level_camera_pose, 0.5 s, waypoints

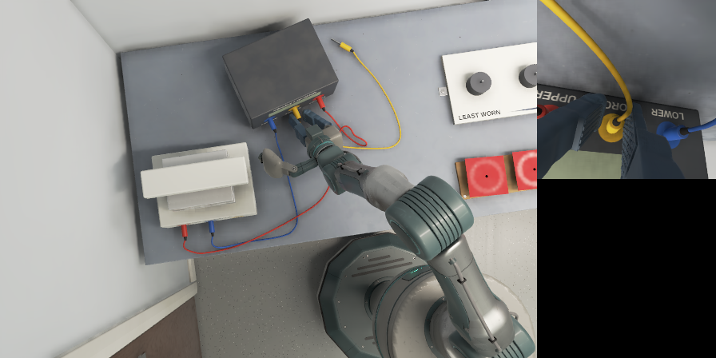R 61 1374 307, -41 64 65, -89 -13 -43, 22. Base. Camera 2311, -1 99 11, 100 1 0
R515843327459564565411487457022 B500500500

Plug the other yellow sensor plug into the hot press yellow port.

R521829322459564564411487456022
